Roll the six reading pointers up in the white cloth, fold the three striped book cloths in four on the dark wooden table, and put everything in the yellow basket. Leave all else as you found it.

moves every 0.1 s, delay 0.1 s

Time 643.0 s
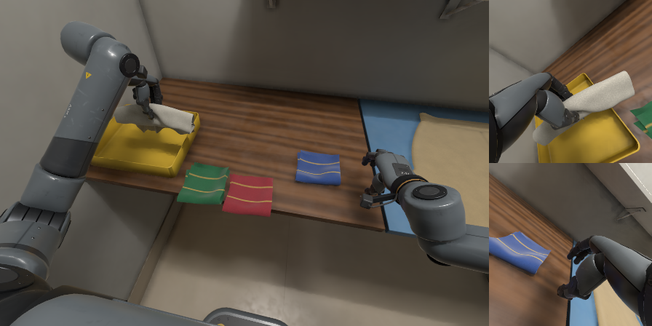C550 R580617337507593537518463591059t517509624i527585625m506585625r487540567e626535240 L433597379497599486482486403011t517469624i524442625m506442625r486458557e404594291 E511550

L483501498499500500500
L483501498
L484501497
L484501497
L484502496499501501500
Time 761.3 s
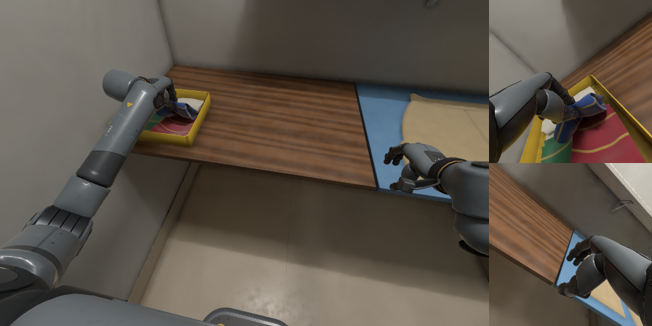C550 R589607333504597524518476595050t517513624i527580625m506580625r487540567e625529227 L436614411505596528482529406000t517465625i524449625m506449626r486457556e412600291 E511550

L498506494497501500500
L498507493497500500500
L498507493497500501500
L498506493497500501500
L498505493497500501500
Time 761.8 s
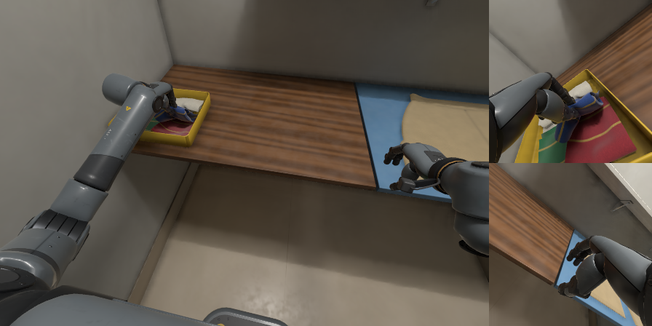C550 R590607333504597524518476595050t517513624i527580625m506580625r487540567e625529227 L435617408504597524481524405000t517465625i524449625m506449626r486457556e411601289 E511550

L498506493496500501500
L498506493496500501500
L498505493496500500500
L498505493496500500500
L499505493496500501500
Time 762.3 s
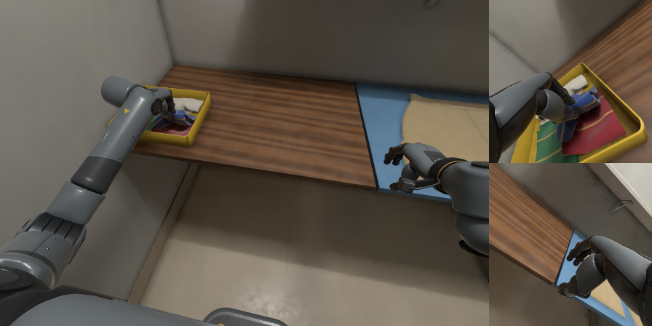C550 R589607333504597524518476595050t517513624i527580625m506580625r487540567e625529227 L434621404503598517481517403000t517465625i524449625m506449626r486457556e409601288 E511550

L499505493496500501500
L499504494496500501500
L499504494496500501500
L499503495497500501500
L499503495497500500500
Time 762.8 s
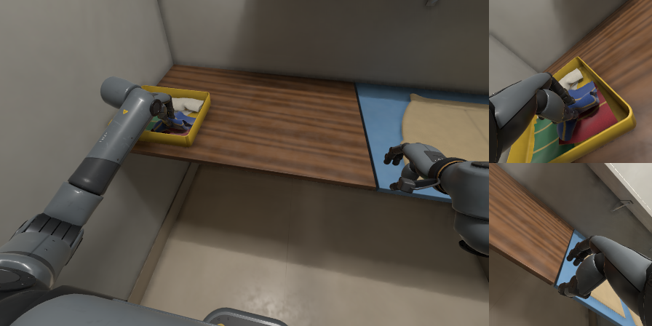C550 R589607333504597524518476595050t517513624i527580625m506580625r487540567e625529227 L433623400502600510481510402000t517465625i524449625m506449626r486457556e408601287 E511550

L499502496498500500500
hold
L500500499
hold
hold
L499502498498500500500
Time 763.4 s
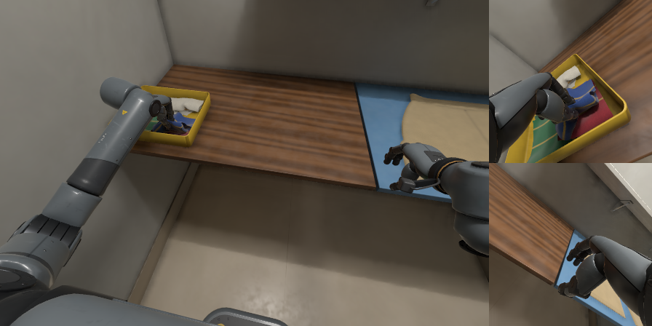C550 R589607333504597524518476595050t517513624i527580625m506580625r487540567e625529227 L433624398501600507481507402000t517465625i524449625m506449626r486457556e408601287 E511550

L499503496496500501500
L499502495495500501500
L500501496495500501500
L500500498496500501500t502480493i499508497m500507496r500501502
L500500499t501488496i500503498m500503497r500503506
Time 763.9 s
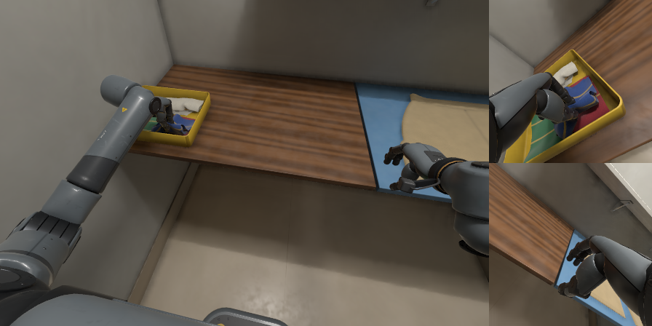C550 R590607333504597524518476595050t517513624i527580625m506580625r487540567e625529227 L433625396500600500481500402000t517465625i524449625m506449626r486457556e408600288 E511550

L500499499499500500500t500500498i501492500m500493498r500501507
L500497499t500495499i500499499m500499499r500500507
L500494499t500502499i501494499m500494500r500500506
L500493499t500502499i500497499m500497500
L500491499t500509499i501491499m500491500r500501502
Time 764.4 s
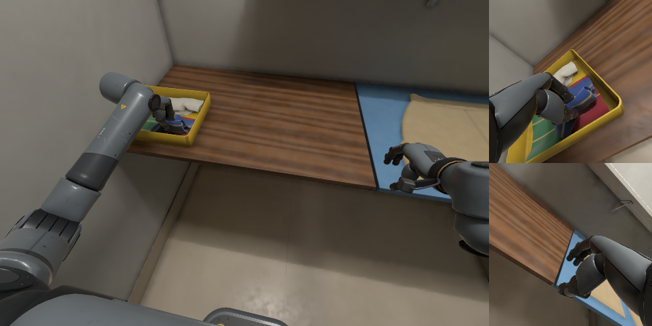C550 R590607333504597524518476595050t517513624i527580625m506580625r487540567e625529227 L432623396500600498482498402005t517464623i524442624m506442625r487459566e408599289 E511550

L499490498501500500500t500503500i500498500m500498500
L499488498t500506500i501494500m500494500
L499486498501500500500i500497501
L500484499501500500500t500509500i501491500m500491500
L500483498502500499500t500503500i500498500m500497500
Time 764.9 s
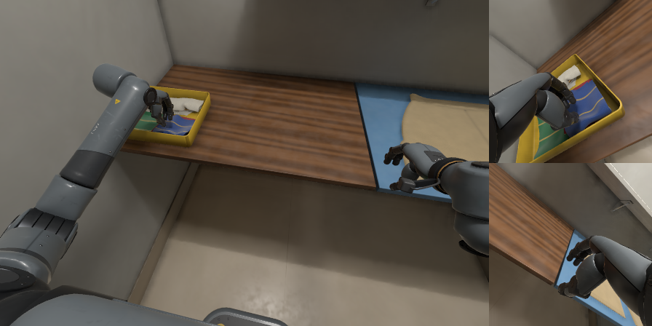C550 R590607333504597524518476595050t517513624i527580625m506580625r487540567e625529227 L432617395500600500482500402018t517470623i525435624m506436624r487460567e407598289 E511550

L500482497502501499500t500507500i501494500m500494500
L499484497502500500500t500503500i500498500m500498500
L499486497502500500500t500508500i501492500m500492500
L499491497502500499500t500508500i501493500m500492500
L500495499
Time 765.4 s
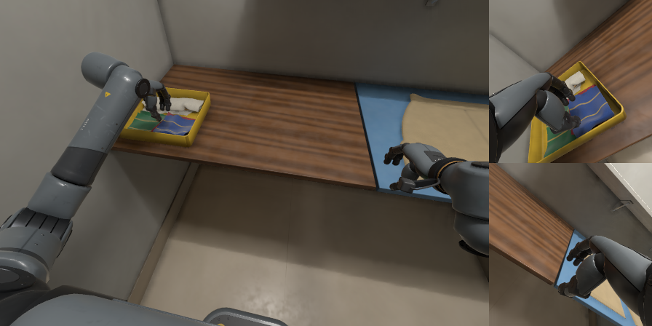C550 R589607333504597524518476595050t517513624i527580625m506580625r487540567e625529227 L432609394501600504481504402036t517479623i526427624m506427624r487460567e405597289 E511550

Lm500497500
L500500500
Li500499500
Lt500502500i500497500m500498500
L500497498501500500500t500503500i500497500m500497500
L501495496
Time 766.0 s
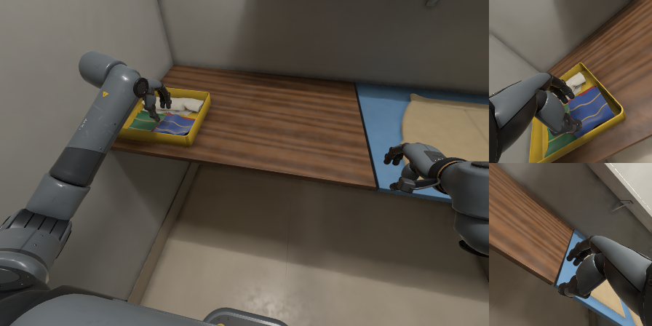C550 R589607333504597524518476595050t517513624i527580625m506580625r487540567e625529227 L432608393501600505481505402047t516485623i526422624m506421624r487460567e405597288 E511550

L503492493502500500500t500505500i500496500m500496500
L505489490502500500500t500502500i500497500m500498500
L507487486503500500500t500506500i501494500m500494500
L508487484503500500500t500502500i500498500m500498500e494501490
L509489483503500499500t500507500i501494500m500493500
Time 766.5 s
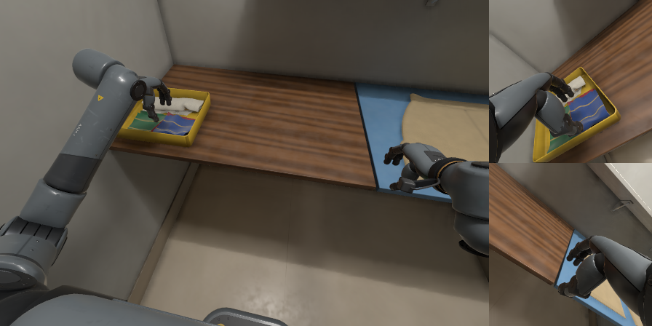C550 R589607333504597524518476595050t517513624i527580625m506580625r487540567e625529227 L435603388501600509481509402058t516490623i527416624m506416624r487460567e404598285 E511550

L509491483503500499500t500502500i500499500m500499500
L511493482503500499500t501507500i501494500m500494500
L511494482503500499500t501501500i500498500m500499500
L512495481503500500500t500506500i501493500m500493500
L513496481502500500500t500501500i500499500m500499500
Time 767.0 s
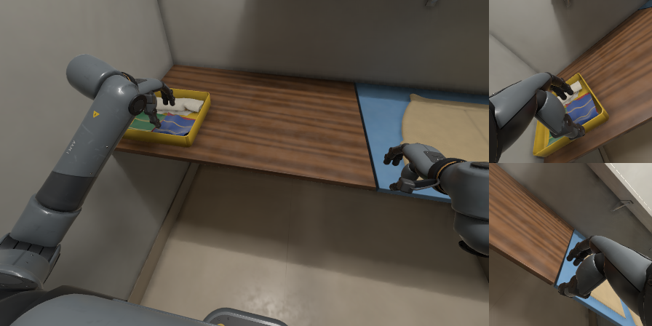C550 R589608333504597524518476595050t517513624i527580625m506580625r487540567e625529227 L440598379503599516482516403069t517496623i527411625m506411625r487460567e402601279 E511550

L513496481502500499500t500507500i501494500m500494500
L513497481503500499500t500502500i500499500m500499500
L514497480503500499500t500507500i501493500m500493500
L514498480503500499500t500501500i500498500m500498500
L513498482t500506500i501493500m500493500
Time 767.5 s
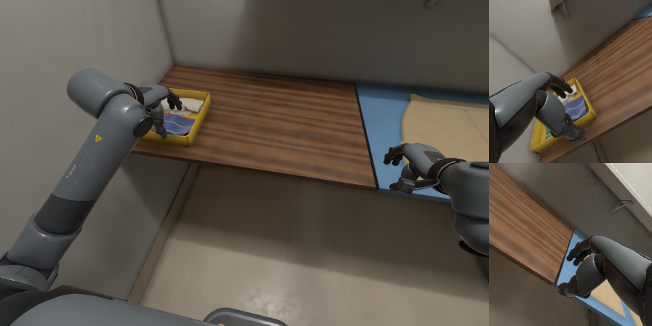C550 R589608333504597524518476595050t517513624i527580625m506580625r487540567e625529227 L448596369504598521482522404083t517503623i528403625m506404625r487460567e402604272 E511550

L512499485502500500500t500502500i500498500m500498500
L509500490t500507499i500496500m500493500
L505500493t500507499i501494499m500493500
L502500496500501500500m500493500
hold
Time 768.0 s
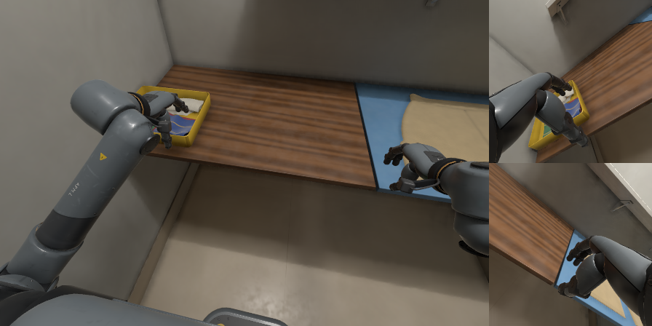C550 R589608333504597524518476595050t517513624i527580625m506580625r487540567e625529227 L453596363504597524482524405096t516512622i529395624m506395625r487460567e403607268 E511550

L500500500
hold
hold
hold
hold
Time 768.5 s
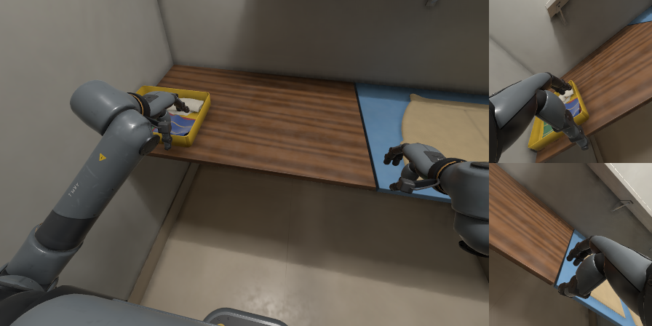C550 R589608333504597524518476595050t517513624i527580625m506580625r487540567e625529227 L453596362504597524482524405096t516513621i529395624m506393625r487460567e403607268 E511550

hold
hold
hold
hold
hold
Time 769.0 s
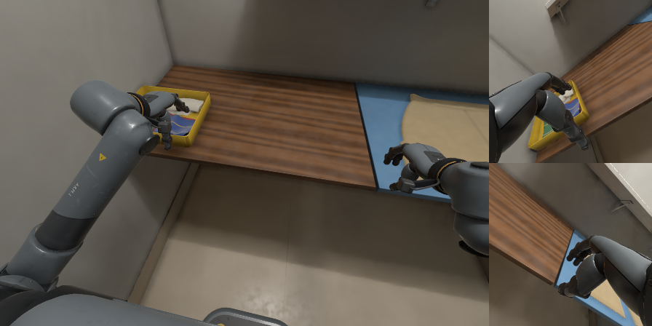C550 R590608333504597524518476595050t517513624i527580625m506580625r487540567e625529227 L453596362504597524482524405096t516513621i529395624m506393625r487460567e403607268 E511550

done
